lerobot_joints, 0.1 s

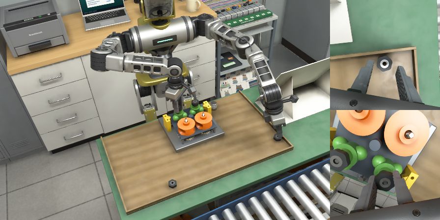R joints 111 20 -105 97 -71 80 27, 424 -39 134, 0 0 -100, 72 -70 0, 29. L joints 94 20 -112 32 -85 82 89, 633 324 64, 6 23 -97, 97 -23 0, 41. Torso joints 414. Base. Camera 1457 -288 1065, -74 14 -66, 26 96 -9
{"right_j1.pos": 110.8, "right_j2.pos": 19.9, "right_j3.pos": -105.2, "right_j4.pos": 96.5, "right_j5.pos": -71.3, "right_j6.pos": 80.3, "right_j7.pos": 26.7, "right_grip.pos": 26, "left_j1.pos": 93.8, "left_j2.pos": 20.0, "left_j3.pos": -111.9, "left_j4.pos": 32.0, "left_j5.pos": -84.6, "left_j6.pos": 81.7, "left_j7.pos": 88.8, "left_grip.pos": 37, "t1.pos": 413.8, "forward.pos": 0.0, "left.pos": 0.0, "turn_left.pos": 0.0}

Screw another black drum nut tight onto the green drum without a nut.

{"right_j1.pos": 112.7, "right_j2.pos": 19.2, "right_j3.pos": -107.5, "right_j4.pos": 96.5, "right_j5.pos": -69.4, "right_j6.pos": 79.0, "right_j7.pos": 54.2, "right_grip.pos": 16, "left_j1.pos": 93.8, "left_j2.pos": 20.1, "left_j3.pos": -111.9, "left_j4.pos": 32.2, "left_j5.pos": -84.6, "left_j6.pos": 81.7, "left_j7.pos": 88.9, "left_grip.pos": 37, "t1.pos": 413.9, "forward.pos": 0.0, "left.pos": 0.0, "turn_left.pos": 0.0}
